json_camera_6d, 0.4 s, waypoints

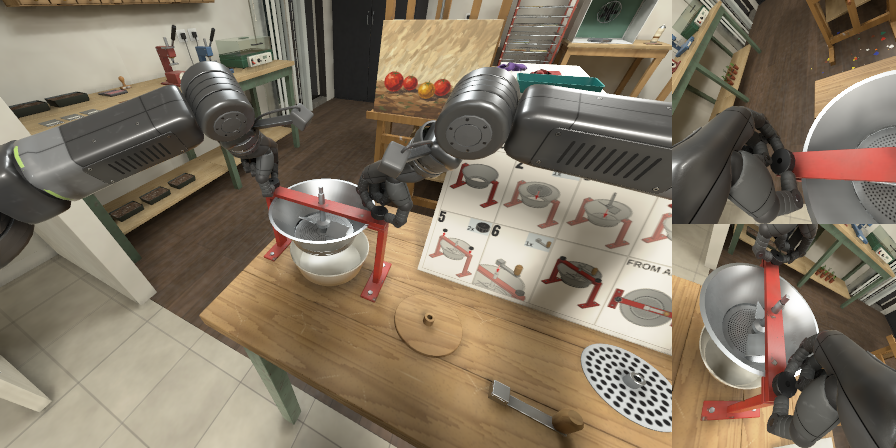R 78 -11 455, 3 77 64, -60 -50 62, 11, tips 16 28 106, 18 64 107, 7 43 72, -10 40 64, -21 39 57. L -131 -74 535, 2 76 65, 2 65 -76, 13, tips 18 -27 106, 18 -64 107, 7 -44 71, -10 -40 63, -21 -39 57. Base. Camera 1278, -2 -76 -65
{"right": {"position": [0.078, -0.011, 0.455], "rotation": [-0.797, 0.406, -0.448, -0.604, -0.499, 0.621], "gripper": 0.011, "thumb": [0.016, 0.028, 0.106], "index": [0.018, 0.064, 0.107], "middle": [0.007, 0.043, 0.072], "ring": [-0.010, 0.040, 0.064], "little": [-0.021, 0.039, 0.057]}, "left": {"position": [-0.131, -0.074, 0.535], "rotation": [1.000, -0.030, 0.001, 0.021, 0.651, -0.759], "gripper": 0.013, "thumb": [0.018, -0.027, 0.106], "index": [0.018, -0.064, 0.107], "middle": [0.007, -0.044, 0.071], "ring": [-0.010, -0.040, 0.063], "little": [-0.021, -0.039, 0.057]}, "base": [0.000, 0.000, 0.000]}

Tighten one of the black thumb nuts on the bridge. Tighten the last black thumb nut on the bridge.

{"right": {"position": [0.078, -0.011, 0.453], "rotation": [-0.987, -0.086, 0.136, 0.159, -0.642, 0.750], "gripper": 0.000, "thumb": [0.017, 0.035, 0.104], "index": [0.019, 0.056, 0.104], "middle": [0.007, 0.043, 0.067], "ring": [-0.009, 0.040, 0.059], "little": [-0.020, 0.039, 0.054]}, "left": {"position": [-0.131, -0.075, 0.537], "rotation": [0.707, 0.445, -0.549, -0.706, 0.473, -0.527], "gripper": 0.000, "thumb": [0.017, -0.031, 0.104], "index": [0.019, -0.059, 0.104], "middle": [0.007, -0.044, 0.065], "ring": [-0.010, -0.040, 0.059], "little": [-0.021, -0.040, 0.053]}, "base": [0.000, 0.000, 0.000]}
